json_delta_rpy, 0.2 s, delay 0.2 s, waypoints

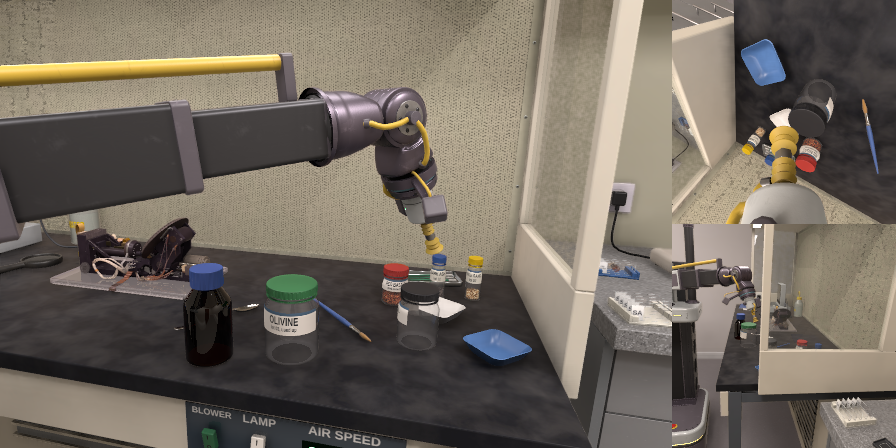R 668 503 173, 35 28 -89, -81 -38 -44, 40. Camera 613 -92 337, -13 97 -22, 99 14 3

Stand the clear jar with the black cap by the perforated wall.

{"arm": {"position": {"x": -11.2, "y": 57.0, "z": -44.5}, "rotation": {"roll": -9.5, "pitch": 7.9, "yaw": 12.4}}}
